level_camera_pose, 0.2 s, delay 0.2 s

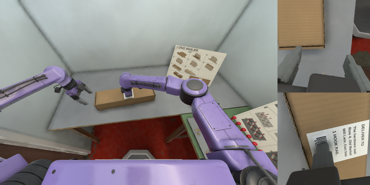R -79 586 421, -4 98 20, -21 -21 96, 0. L -335 505 342, 31 95 0, 0 1 -100, 80. Base. Head 0 53. Camera 685, 0 80 60, 100 0 0
R480646355496598520479479596000 L416626335531595500500501400080 B500500500 E500500

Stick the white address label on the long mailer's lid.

R478646364496598520479479596000
